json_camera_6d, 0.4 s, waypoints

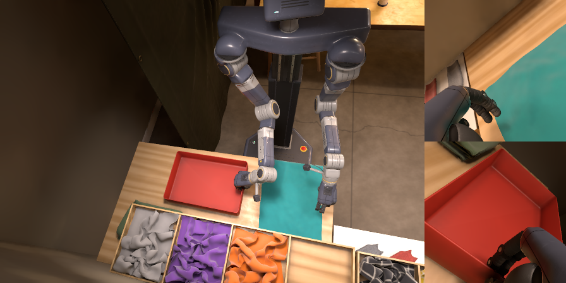R 153 230 1412, 16 44 88, -96 -12 24, 0, tips 15 41 123, 24 53 125, 6 52 124, -10 43 56, -22 42 51. L 498 276 1315, 16 46 87, 22 -88 42, 60, tips 15 -10 125, 24 -85 125, 6 -84 125, -10 -40 66, -22 -39 59. Base. Camera 1436, -16 -44 -88
{"right": {"position": [0.153, 0.230, 1.412], "rotation": [-0.214, 0.890, -0.402, -0.963, -0.122, 0.240], "gripper": 0.000, "thumb": [0.015, 0.041, 0.123], "index": [0.024, 0.053, 0.125], "middle": [0.006, 0.052, 0.124], "ring": [-0.010, 0.043, 0.056], "little": [-0.022, 0.042, 0.051]}, "left": {"position": [0.498, 0.276, 1.315], "rotation": [-0.963, -0.126, 0.240, 0.220, -0.878, 0.425], "gripper": 0.060, "thumb": [0.015, -0.010, 0.125], "index": [0.024, -0.085, 0.125], "middle": [0.006, -0.084, 0.125], "ring": [-0.010, -0.040, 0.066], "little": [-0.022, -0.039, 0.059]}, "base": [0.000, 0.000, 0.000]}

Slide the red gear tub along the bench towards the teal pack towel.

{"right": {"position": [0.190, 0.239, 1.401], "rotation": [-0.213, 0.890, -0.403, -0.962, -0.120, 0.243], "gripper": 0.000, "thumb": [0.021, 0.079, 0.100], "index": [0.019, 0.033, 0.115], "middle": [0.004, 0.034, 0.113], "ring": [-0.010, 0.043, 0.056], "little": [-0.022, 0.042, 0.051]}, "left": {"position": [0.498, 0.276, 1.315], "rotation": [-0.963, -0.126, 0.240, 0.220, -0.878, 0.425], "gripper": 0.059, "thumb": [0.015, -0.010, 0.125], "index": [0.024, -0.085, 0.126], "middle": [0.006, -0.084, 0.125], "ring": [-0.010, -0.040, 0.066], "little": [-0.022, -0.039, 0.059]}, "base": [0.000, 0.000, 0.000]}
